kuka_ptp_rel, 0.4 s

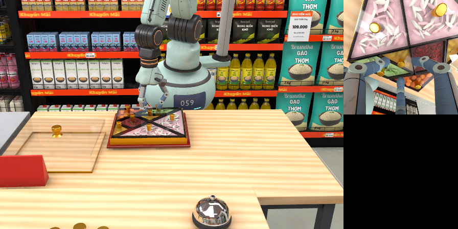R joints 40 16 134 10 24 55, 241 -224 901, -1 -1 -100, -24 -97 1, 52, tips 0 -34 146, 29 17 146, -29 17 146. Torso joints 275. Base. Camera 1453 -523 1414, -87 28 -40, 30 95 0

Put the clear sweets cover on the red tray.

PTP_REL {A1 4.23, A2 -1.59, A3 -8.66, A4 -2.01, A5 10.56, A6 -1.67}
GRIP(51.7)
